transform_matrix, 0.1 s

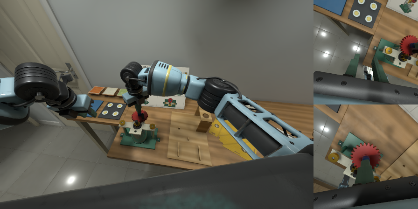R 479 29 181, -1 0 -100, 52 -86 0, 0. L 418 228 251, 33 -4 -94, -12 -99 0, 32. Base. Head -8 44. Camera 98 -12 583, 71 -10 -69, -14 -99 0
right matrix: 0.855 0.518 -0.006 0.479 0.518 -0.855 -0.001 0.029 -0.006 -0.003 -1.000 0.181; gripper: 0.000
left matrix: 0.935 -0.122 0.333 0.418 -0.115 -0.993 -0.040 0.228 0.336 -0.001 -0.942 0.251; gripper: 0.032
base: 0.000 0.000 0.000
head: -0.141 0.768

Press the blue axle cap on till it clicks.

right matrix: 0.855 0.518 -0.007 0.479 0.518 -0.856 -0.001 0.029 -0.006 -0.003 -1.000 0.180
head: -0.140 0.767
